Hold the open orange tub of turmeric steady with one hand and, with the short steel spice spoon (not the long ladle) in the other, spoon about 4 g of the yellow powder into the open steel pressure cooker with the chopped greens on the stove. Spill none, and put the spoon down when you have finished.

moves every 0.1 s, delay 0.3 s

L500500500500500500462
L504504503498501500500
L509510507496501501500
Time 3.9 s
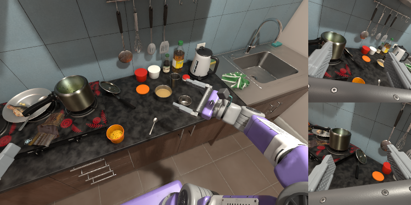C550 R522603344418507557551460576094e555564245 L397594288508507599598480493094e451570188

L516518513493502501500
L523526519489503501500
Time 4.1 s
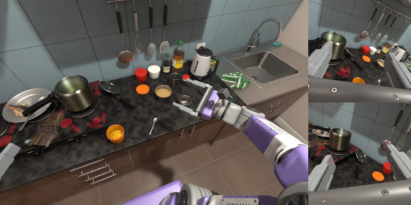C550 R522603344418507557551460576094e555564245 L397594289509508599598480493094e451570189

L528532523487504503500
L531536525485505505500
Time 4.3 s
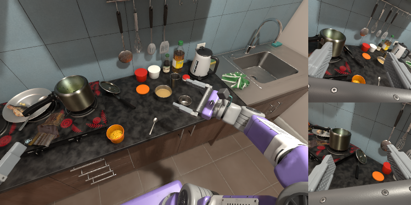C550 R522603344418507558551460576094e555564245 L400598291510513599598480493080e452570189

L533537525485506506500
L533538525485507508500
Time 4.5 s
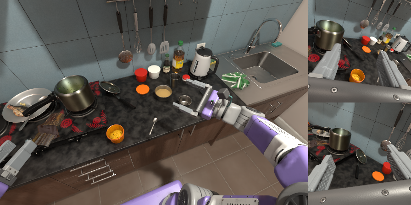C550 R522603344419507558551460576094e555564245 L406605296513522597598481492056e451569191

L533537525486508509500
L533537525487508510500
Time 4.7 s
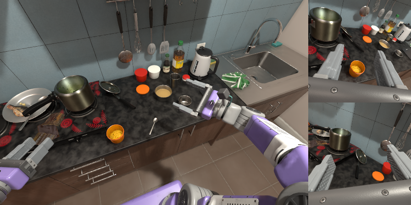C550 R522603344419507558551460576094e554564245 L412611300515531594598484490056e451568192

L532536525488509510500
L532536525489509510500
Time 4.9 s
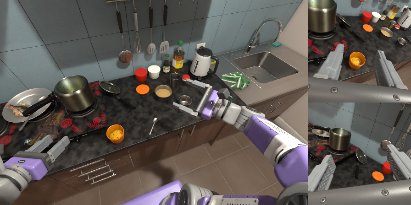C550 R522603344419507558551460576094e554564245 L421621307518545588598490485056e447566197

L532536525491509510500
L533536525492509509500
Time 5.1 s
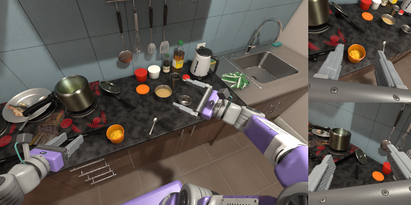C550 R522603344419507558551460576094e554564245 L428629313520554582598496479056e442565202

L531532523494508507500
L526527520496507506500
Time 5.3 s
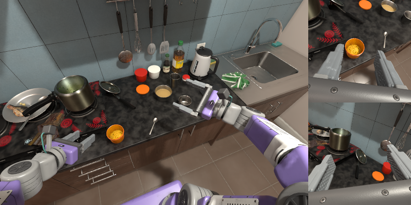C550 R522603344419507558551460576094e554564245 L433635317521559578597500474056e439564206

L523524518497506505500
L525526520497505504500
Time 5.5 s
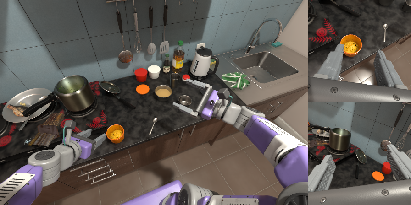C550 R522603344419507558551460576094e554564245 L442644323522566572594505466056e429563218

L530530524498505503500e482511553
L533533526499505503500e486515559
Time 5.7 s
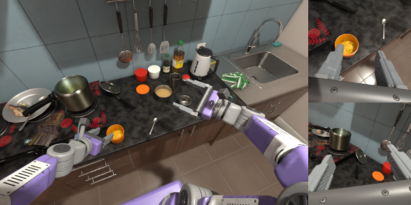C550 R522603344419507558551460576094e554564245 L447649327523568569592508462056e424565227

L534533527500505501500
L533533526
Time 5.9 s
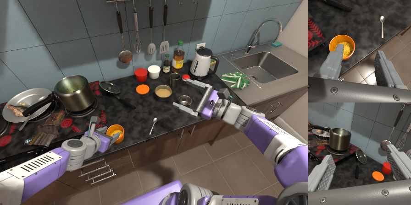C550 R522603344419507558551460576094e555564245 L453656332524570567590510458056e420567238

L533533526501501498500
L533532527502500497500
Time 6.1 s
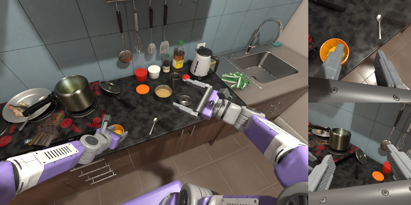C551 R522603344419507558551460576094e554564245 L459662336525571566589511455056e418569245

L533532527503499496500
L533532527504497495500
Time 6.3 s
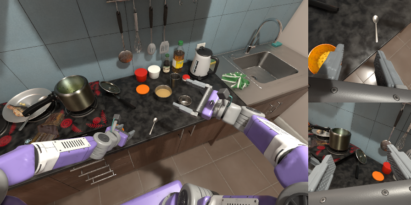C550 R522603344419507558551460576094e555564245 L468670343527570566588510454056e415578264

L532532527505495493500
L530531526505494493500
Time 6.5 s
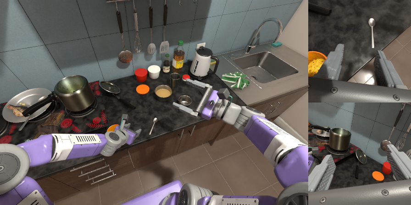C550 R522603344419507558551460576094e554564245 L473676348528569567588509454056e415582270

L528528524504493493500
L523522520504494494500
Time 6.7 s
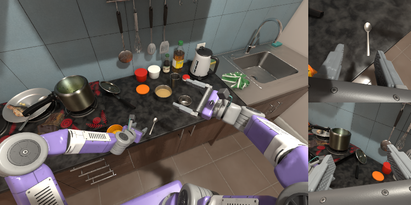C550 R522603344419507558551460576094e554564245 L481683353529566570590507456056e415592281

L516517515503495496500
L508510508502497498500
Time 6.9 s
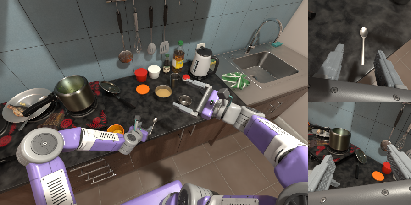C551 R522603344419507558551460576094e555564245 L489691360529561574592503462056e418608294

L502504503
hold
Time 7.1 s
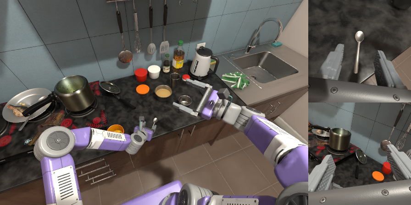C550 R522603344419507558551460576094e554564245 L493694363528558576594500465056e421614298

hold
L500506501500500500472
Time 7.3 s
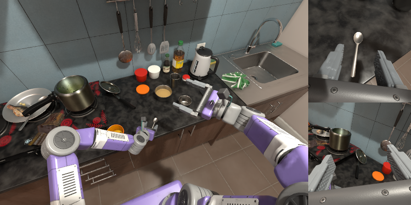C550 R522603344419507558551460576094e554564245 L494695364527557577594500466056e421616299

L500513503
L500520504
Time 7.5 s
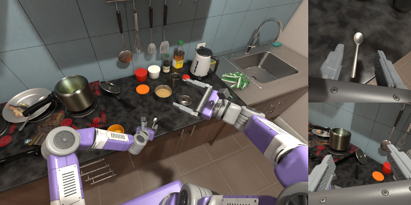C550 R522603344418507558551460576094e555564245 L493695364527557577594500466056e421616299

L499523505
L499522503
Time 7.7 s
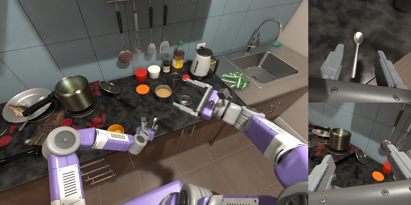C550 R522603344418507558551460576094e554564245 L494698365528557577594500466056e421619300

L500518502
L501515500
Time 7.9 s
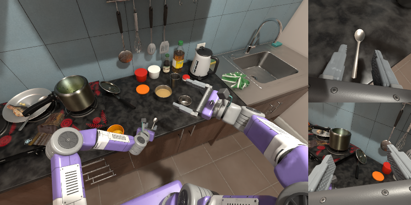C550 R522603344418507558551460576094e555564245 L494702365527558577594500466039e422621300

L500512500
L500507500
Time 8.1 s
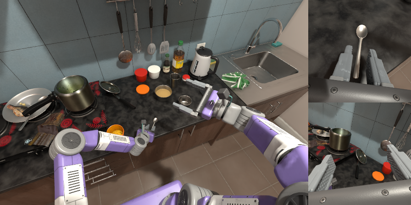C550 R522603344418507558551460576094e555564245 L493707366528557577594500466028e422627302

hold
hold
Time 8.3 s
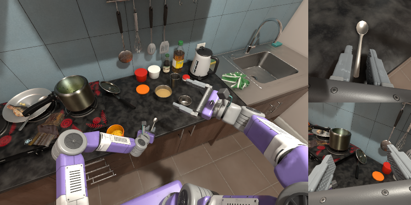C550 R522603344418507558551460576094e554564245 L494710366528557577594500466028e422629302

L500502500
L500501500499501500472
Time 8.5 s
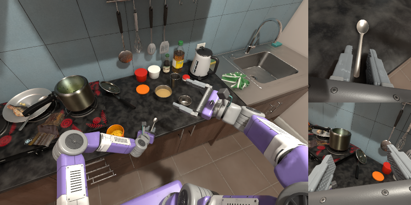C550 R522603344418507558551460576094e555564245 L494710366528557577594500466028e422630303

hold
L499501500500500500500
hold
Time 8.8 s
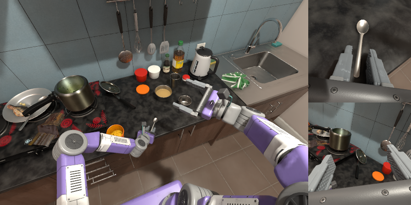C550 R522603344418507558551460576094e555564245 L494710366528557577594500466028e422629303

hold
hold
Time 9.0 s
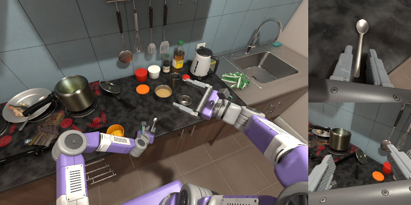C550 R522603344418507557551460576094e555564245 L494710366528557577594500466028e421629302

L502499500
L502492500
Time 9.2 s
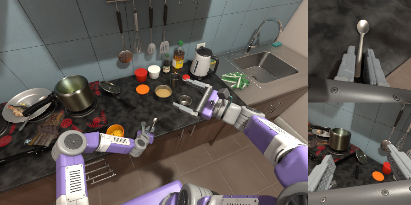C550 R522603344418507557551460576094e555564245 L493710366528557577594500466012e421630302

L500481500
L499468500e501468493
